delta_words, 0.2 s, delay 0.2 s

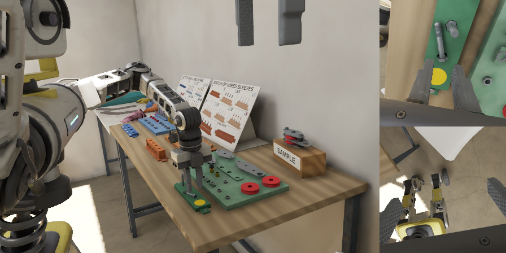R 89 -2 363, 0 100 0, 18 0 -98, 110. L -22 412 806, 0 100 1, 90 0 44, 24. Base. Camera 1308, -2 27 96, 100 9 0

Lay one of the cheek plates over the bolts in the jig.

L right 3 up 26 away 16 tipaway 0 B500500500
